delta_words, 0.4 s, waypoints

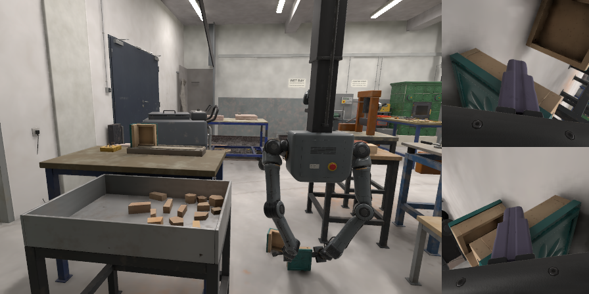R 643 1031 1526, -12 62 78, 8 78 -62, 0. L 459 1031 1528, 13 62 77, 10 -78 61, 0. Base. Camera 1141, 0 18 98, 100 -1 0

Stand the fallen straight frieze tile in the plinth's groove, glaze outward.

R left 6 down 5 tipleft 1 open 1 L right 5 down 5 tipright 1 B500500500
